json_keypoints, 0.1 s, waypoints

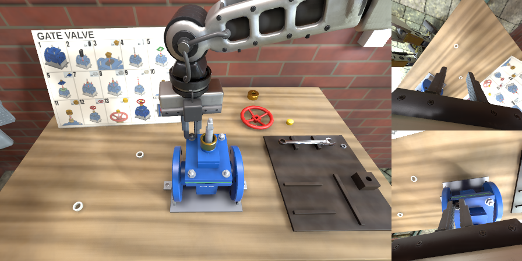R 394 9 158, 0 0 -100, 10 -99 0, 12. L 301 284 274, 0 0 -100, 87 50 0, 43. Base. Head 0 49. Camera 118 0 476, 66 0 -75, 0 -100 0
{"right": {"points": [394.4, 9.1, 278.4, 392.4, 25.4, 158.4, 395.6, -6.5, 158.3]}, "left": {"points": [300.9, 283.8, 393.8, 328.4, 299.4, 273.8, 274.0, 268.2, 273.7]}, "base": [0.0, 0.0, 0.000], "head": [0.000, 0.849]}

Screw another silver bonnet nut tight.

{"right": {"points": [393.2, 7.0, 278.4, 399.0, 19.1, 158.4, 388.6, -5.9, 158.4]}, "left": {"points": [301.3, 283.6, 393.2, 328.7, 299.2, 273.2, 274.3, 268.1, 273.1]}, "base": [-0.2, 0.1, 0.000], "head": [-0.006, 0.848]}
